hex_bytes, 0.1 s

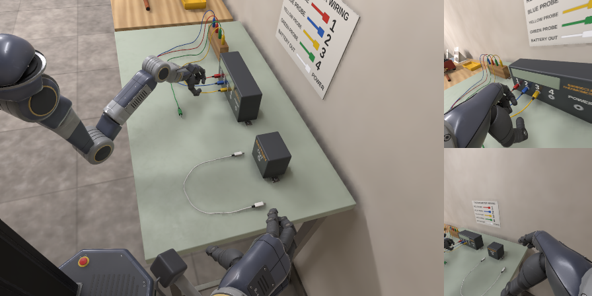R 67 450 188, -10 72 69, 87 -27 41, 96, tips 15 -12 123, 21 106 124, 4 106 125, -13 107 122, -28 104 102. L -25 723 868, 46 89 3, -28 18 -94, 15, tips 17 -26 106, 17 -69 108, 6 -43 74, -10 -40 64, -22 -39 59. Base. Camera 800, 5 78 63, 100 -7 0

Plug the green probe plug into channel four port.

8008008008008008000008008008008008008008008008008008008008008008007B585B7EE73182C921D6C800800800800800800800800800800800800800800800800800800
